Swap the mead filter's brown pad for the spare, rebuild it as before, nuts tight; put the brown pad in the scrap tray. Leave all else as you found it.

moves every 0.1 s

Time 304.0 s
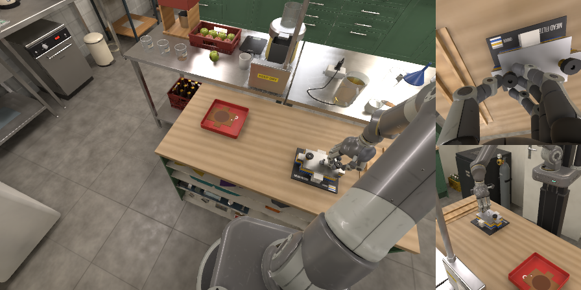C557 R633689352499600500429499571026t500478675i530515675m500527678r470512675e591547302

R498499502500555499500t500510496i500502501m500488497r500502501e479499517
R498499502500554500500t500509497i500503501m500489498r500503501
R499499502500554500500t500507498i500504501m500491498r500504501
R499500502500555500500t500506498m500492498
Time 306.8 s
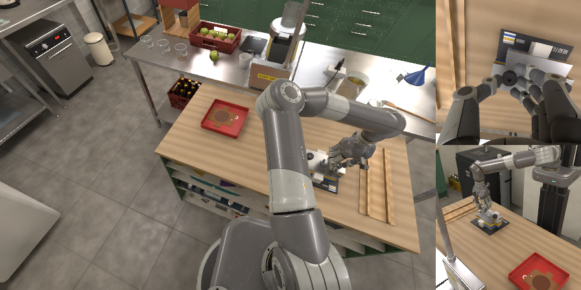C557 R633689353500600500404500527027t500476676i530519676m500527679r470516676e538591346

R499500499500519500500t500505498i500502501m500492498r500502501e492529506
Ri500502501r500502501
hold
hold
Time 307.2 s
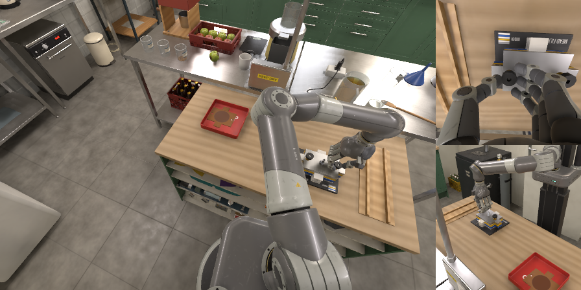C557 R633690353500600500407500538028t500475676i530521677m500526679r470518677e536599347

Rt500505498m500493498
Rt500502499m500497499
Rt500499500m500501500e499507501
Rt500498500i500502500m500502500r500502500
R500500498500500500500t500497500i500504500m500503500r500504500
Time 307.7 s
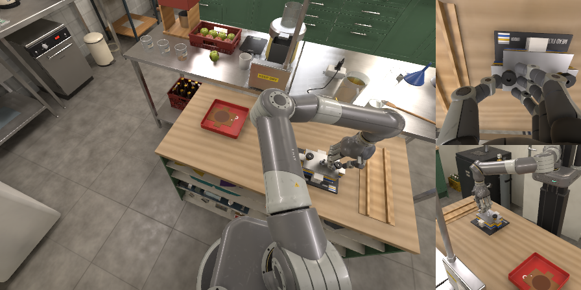C557 R633689353500600500407500538031t500473676i530522677m500528679r470519677e536601347

Rt500496500i500505500m500504500r500505500
Rt500489500i500511501m500509500r500514501
Rt500483500i500518501m500516499r500521501
Rt500477500i500525501m500522499r500525501
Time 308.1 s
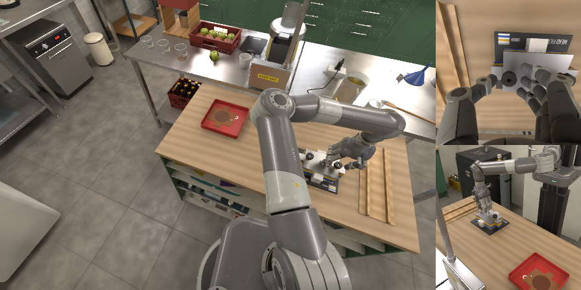C557 R633690353500600500407500538055t500461676i530536678m500540679r470535678e536601348

Rt500474500i500528500m500525499r500528500
Rt500472500i500528500m500525500r500529500
Rt500477499i500522499m500529498r500523499
Rt500485499m500532497
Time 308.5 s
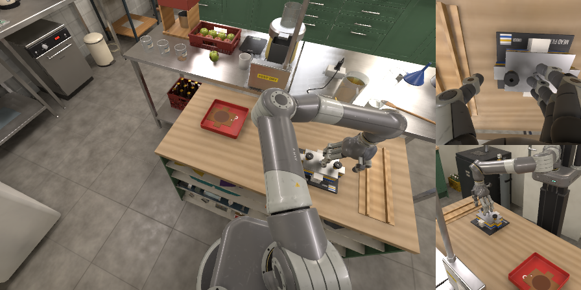C557 R634689352500600500408500538095t500433676i530567678m500551679r470567678e536601348

Rm500536495
Ri500502500m500538495
Rt500498500m500542493r500501500
Rm500544491
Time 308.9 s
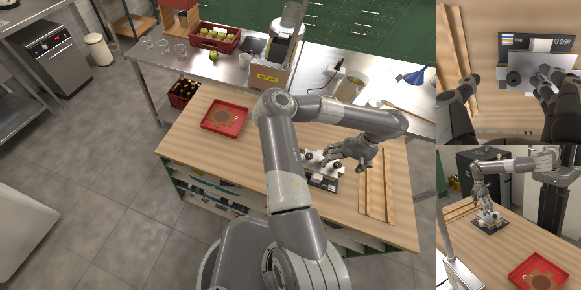C557 R634689352500600500408500539106t500428676i530571678m500558680r470570678e537601348

R491502504m500545489
Rm500546487
Rm500548485
Rm500550484
Rm500553482
Rm500555481
Rm500556479
R489502505m500557478
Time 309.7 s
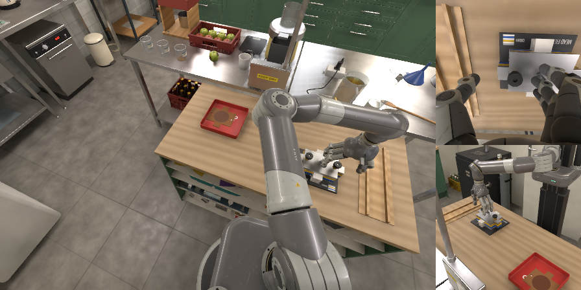C557 R635689352501600500408501539110t500427676i530571678m500561680r470570678e536601348

Rm500557478
hold
Re493504500
Re492507500
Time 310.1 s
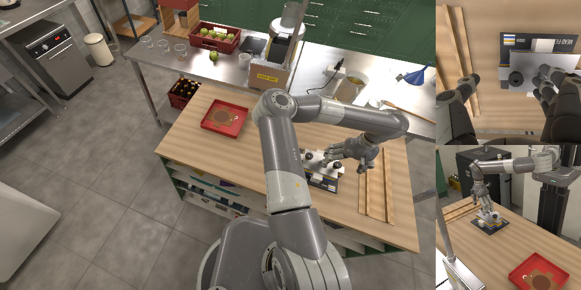C557 R635689351501600500408501539112t500427676i530571678m500563680r470570678e536602348

R487501506
R487500506
R487494506
R487486506
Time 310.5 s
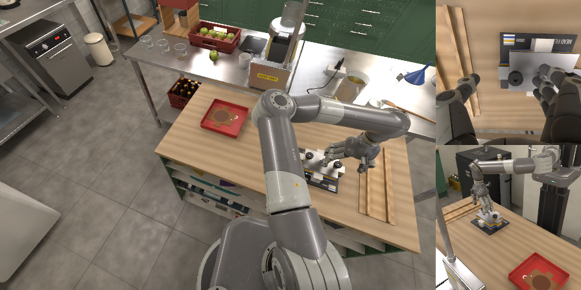C557 R635687351501600500408501539113t500427676i530570678m500564680r470570678e536601348

R487479504500496501500
R486475503500492502500
R490472492500480500500m500483507
R490473482500467500500m500467512
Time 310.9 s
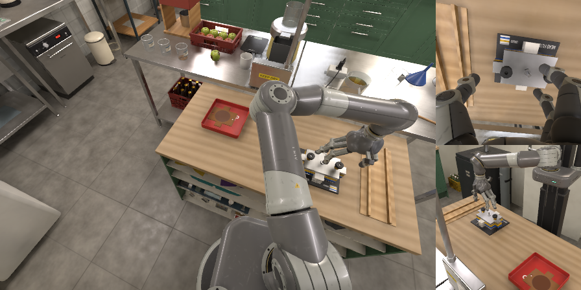C557 R631676350500600500403500524152t500427676i530570678m500608665r470570678e533591345

R484475477500458500500m500466512
R479477476499452500500m500478506
R479479477499452500500m500489503e488452476
R481481479499455501500
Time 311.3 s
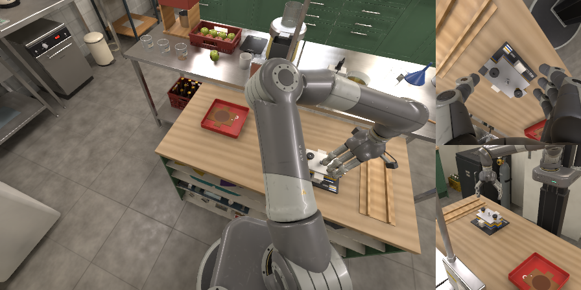C557 R623666341501600501410501456123t500427676i530570678m500573677r470570678e528569336

R485486484499466501500e496461475
R490491491499479500500e498472480
R495496496499490500500
R499499499
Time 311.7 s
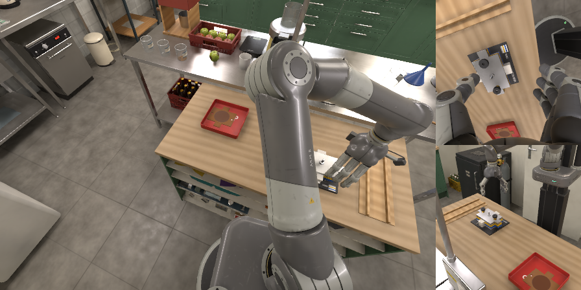C557 R618662336500600500433500426121t500427676i530570678m500571678r470570678e526557327

hold
hold
R500499500500500500500
hold
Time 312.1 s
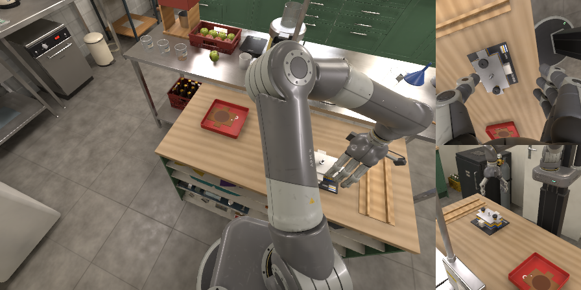C557 R618662336500600500433500426121t500427676i530570678m500571678r470570678e526557327

hold
hold
hold
hold
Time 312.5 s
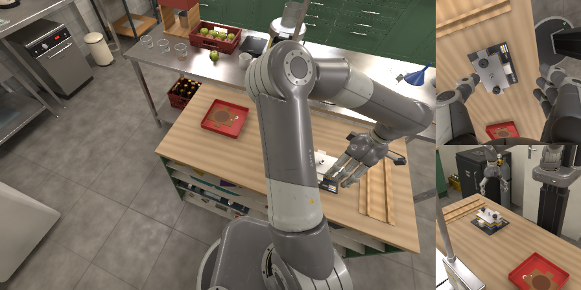C557 R618662336500600500433500426121t500427676i530570678m500571678r470570678e526557327

hold
hold
hold
hold
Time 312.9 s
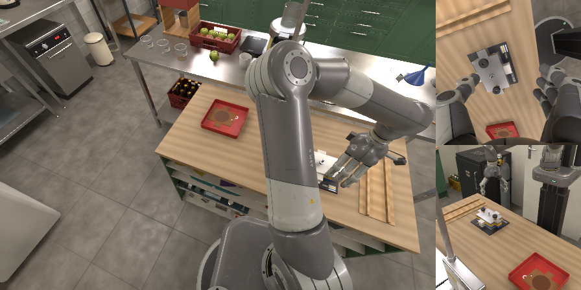C557 R618662336500600500433500426121t500427676i530570678m500571678r470570678e526557327

done
